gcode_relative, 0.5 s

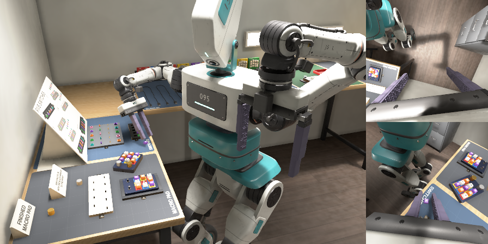R 203 -315 844, -7 56 -82, 99 13 1, 30. L 343 398 1126, 0 0 -100, 0 100 0, 128. Base. Camera 857 723 1492, -58 -69 -43, -76 65 -1

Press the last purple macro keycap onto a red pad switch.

T1 G91 G1 X0.7 Y-3.5 Z-10.2 A0.0 B0.0 C1.3 S24.0
